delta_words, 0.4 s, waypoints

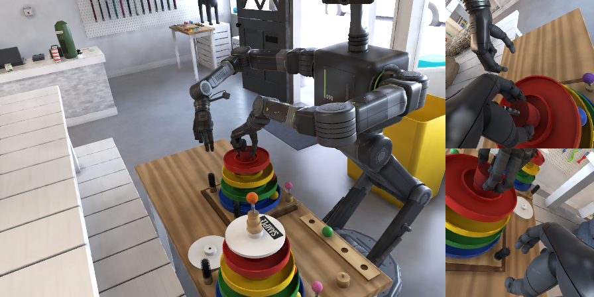R -118 642 1218, 0 100 0, 3 0 -100, 49, tips 15 15 124, 23 79 125, 6 79 125, -10 41 66, -21 39 60. L 23 624 1107, 0 100 -1, 80 -1 -60, 37, tips 16 -20 124, 24 -72 126, 6 -73 125, -10 -40 61, -21 -40 55. Base. Camera 845, -5 48 88, 99 10 0

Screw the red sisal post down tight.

R right 0t500500500i500500500m500500500r500500500l500500500 L left 1 near 1 cw 34 close 15t499480496i499512498m500511497r500499496l500499498 B500500500
